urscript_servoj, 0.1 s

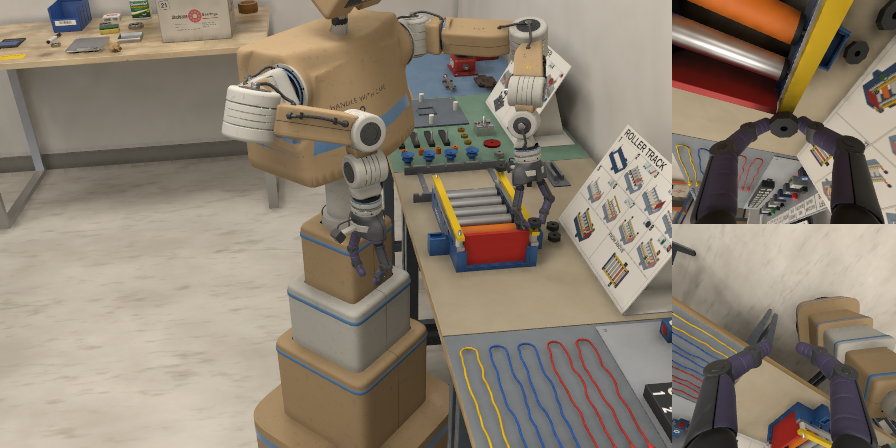R joints 118 48 -123 119 -70 10 -12, 342 -328 185, 0 0 -100, -98 18 0, 27, tips 0 -22 146, 0 21 147. L joints 94 21 -109 93 -61 -10 47, 460 152 119, 25 -11 -96, 40 92 0, 27, tips 0 22 146, 0 -21 146. Torso joints 574. Base. Camera 1089 -1250 995, -58 64 -50, 76 64 -5
servoj([2.0575, 0.8360, -2.1542, 2.0774, -1.2283, 0.1679, -0.2093]) # right
rq_move(200) # right
set_thumb([0.000, -0.022, 0.146]) # right
set_index([0.000, 0.021, 0.147]) # right
servoj([1.6392, 0.3726, -1.8995, 1.6293, -1.0713, -0.1679, 0.8269]) # left
rq_move(201) # left
set_thumb([0.000, 0.022, 0.146]) # left
set_index([0.000, -0.021, 0.146]) # left
set_torso([0.574])
set_base([0.000, 0.000, 0.0000])

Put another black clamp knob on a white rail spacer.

servoj([2.0571, 0.8352, -2.1542, 2.0761, -1.2282, 0.1683, -0.2100]) # right
servoj([1.6369, 0.3717, -1.9007, 1.6262, -1.0695, -0.1686, 0.8246]) # left
rq_move(189) # left
set_thumb([0.000, 0.026, 0.146]) # left
set_index([0.000, -0.025, 0.146]) # left
